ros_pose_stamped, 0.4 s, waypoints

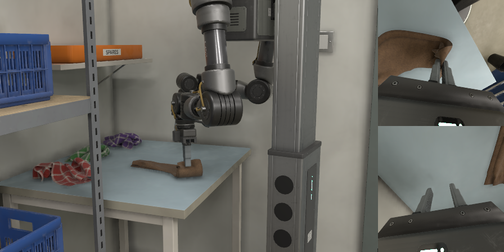R 424 -127 882, 17 3 -98, -16 99 0, 42. L 216 147 836, -9 9 -99, -71 70 12, 7. Base. Camera -557 1397 1236, 51 -84 -18, -85 -52 -1
right_pose: {position: {x: 0.4243, y: -0.1272, z: 0.8815}, orientation: {x: -0.079, y: 0.993, z: 0.006, w: 0.088}}
right_gripper: {position: 0.0424}
left_pose: {position: {x: 0.2163, y: 0.1468, z: 0.8356}, orientation: {x: 0.384, y: -0.921, z: -0.057, w: 0.025}}
left_gripper: {position: 0.0067}
base: {forward: 0.0000, left: 0.0000, turn_left: 0.000}

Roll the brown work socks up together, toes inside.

right_pose: {position: {x: 0.4241, y: -0.1275, z: 0.8814}, orientation: {x: -0.077, y: 0.993, z: 0.008, w: 0.094}}
left_pose: {position: {x: 0.2405, y: 0.1221, z: 0.8276}, orientation: {x: 0.378, y: -0.906, z: -0.174, w: 0.073}}
left_gripper: {position: 0.0057}
base: {forward: 0.0000, left: 0.0000, turn_left: -0.001}
